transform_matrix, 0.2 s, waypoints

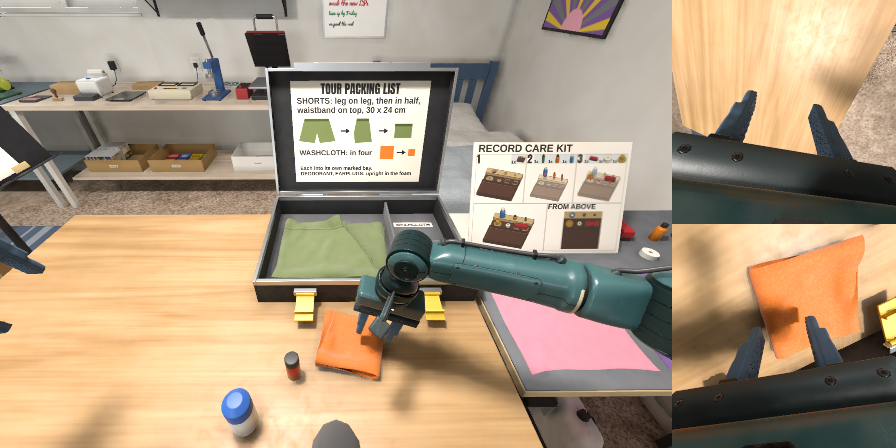R 434 -75 842, 3 16 -99, 21 96 17, 47. L 332 376 1077, 32 0 -95, -95 0 -32, 60. Base. Head 0 38. Camera 115 0 1350, 79 0 -62, 0 -100 0
right matrix: -0.978 0.206 0.029 0.434 0.208 0.964 0.165 -0.075 0.006 0.167 -0.986 0.842; gripper: 0.047
left matrix: 0.002 -0.946 0.323 0.332 -1.000 -0.003 -0.003 0.376 0.004 -0.323 -0.946 1.077; gripper: 0.060
base: 0.000 0.000 0.000
head: 0.000 0.663

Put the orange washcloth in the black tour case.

right matrix: -0.978 0.205 0.036 0.434 0.208 0.964 0.168 -0.075 0.000 0.172 -0.985 0.840
left matrix: 0.002 -0.941 0.338 0.333 -1.000 -0.004 -0.005 0.382 0.006 -0.338 -0.941 1.079
head: 0.002 0.662
